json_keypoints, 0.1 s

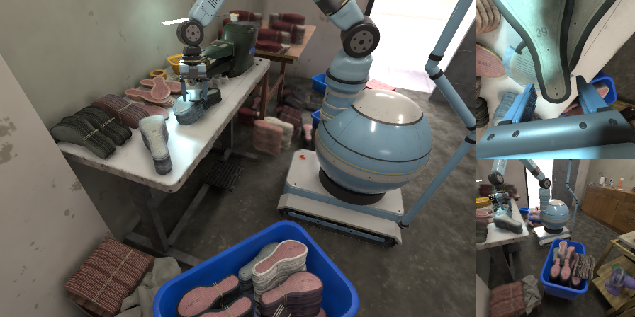R 709 426 838, -10 26 -96, -86 -50 -4, 68. Camera 257 1204 1336, 24 -69 -68, -94 -34 1
{"arm": {"points": [721.5, 394.6, 953.5, 747.0, 448.2, 840.2, 670.8, 403.5, 836.4]}}

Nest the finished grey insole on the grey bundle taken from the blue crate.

{"arm": {"points": [722.1, 394.7, 953.9, 745.0, 446.7, 840.5, 674.0, 405.1, 836.9]}}
